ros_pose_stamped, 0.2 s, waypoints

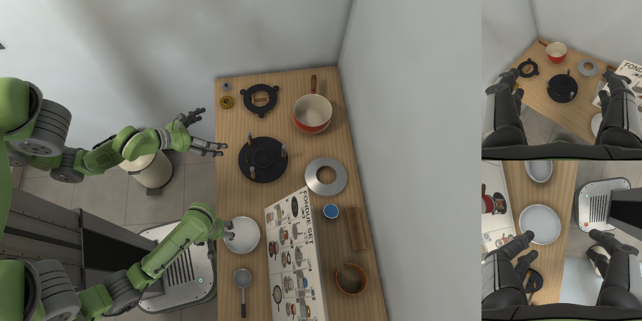R 370 -68 935, 0 1 -100, -100 9 0, 85, tips 19 -50 147, 18 50 147, -18 50 147, -18 -50 147. L 454 197 1164, 79 21 -57, 26 -96 0, 126, tips 18 74 147, 18 -74 147, -18 -74 147, -18 74 147. Base. Camera 529 -312 2040, -1 40 -91, 96 -24 -11
right_pose: {position: {x: 0.3699, y: -0.0684, z: 0.9354}, orientation: {x: -0.675, y: 0.738, z: 0.003, w: 0.002}}
right_gripper: {position: 0.0846}
right_thumb: {thumb_x: 0.0186, thumb_y: -0.0502, thumb_z: 0.1466}
right_index: {index_x: 0.0184, index_y: 0.0504, index_z: 0.1467}
right_middle: {middle_x: -0.0184, middle_y: 0.0504, middle_z: 0.1466}
right_ring: {ring_x: -0.0184, ring_y: -0.0501, ring_z: 0.1468}
left_pose: {position: {x: 0.4539, y: 0.1972, z: 1.1644}, orientation: {x: -0.879, y: -0.118, z: -0.459, w: 0.060}}
left_gripper: {position: 0.1261}
left_thumb: {thumb_x: 0.0184, thumb_y: 0.0740, thumb_z: 0.1466}
left_index: {index_x: 0.0184, index_y: -0.0740, index_z: 0.1466}
left_middle: {middle_x: -0.0184, middle_y: -0.0741, middle_z: 0.1465}
left_ring: {ring_x: -0.0184, ring_y: 0.0741, ring_z: 0.1465}
base: {forward: 0.0000, left: 0.0000, turn_left: 0.000}

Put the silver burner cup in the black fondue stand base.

right_pose: {position: {x: 0.3709, y: -0.0678, z: 0.9349}, orientation: {x: -0.675, y: 0.738, z: 0.003, w: 0.001}}
right_gripper: {position: 0.0851}
right_thumb: {thumb_x: 0.0186, thumb_y: -0.0505, thumb_z: 0.1466}
right_index: {index_x: 0.0184, index_y: 0.0508, index_z: 0.1467}
right_middle: {middle_x: -0.0184, middle_y: 0.0508, middle_z: 0.1466}
right_ring: {ring_x: -0.0184, ring_y: -0.0505, ring_z: 0.1468}
left_pose: {position: {x: 0.4554, y: 0.1982, z: 1.1635}, orientation: {x: -0.879, y: -0.118, z: -0.457, w: 0.060}}
left_index: {index_x: 0.0184, index_y: -0.0741, index_z: 0.1465}
base: {forward: -0.0159, left: -0.0147, turn_left: 0.000}
